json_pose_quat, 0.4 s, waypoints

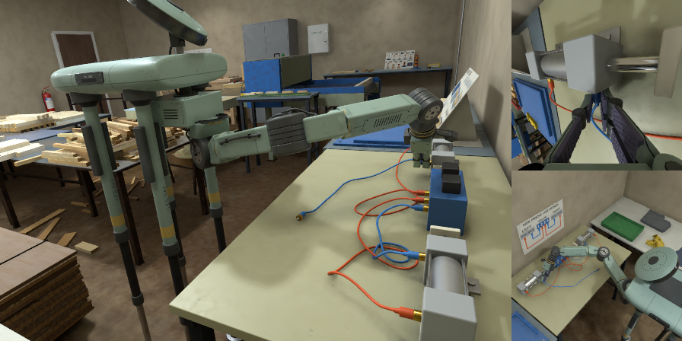R 838 246 901, 3 60 -80, -5 -80 -60, 12. Base. Camera 838 -840 1255, -45 83 -33, 89 45 -9
{"arm": {"position": [0.838, 0.246, 0.901], "rotation": [0.318, -0.948, 0.029, -0.007], "gripper": 0.012}, "base": [0.000, 0.000, 0.000]}

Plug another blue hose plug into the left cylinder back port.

{"arm": {"position": [0.837, 0.244, 0.901], "rotation": [0.316, -0.948, 0.030, -0.007], "gripper": 0.000}}
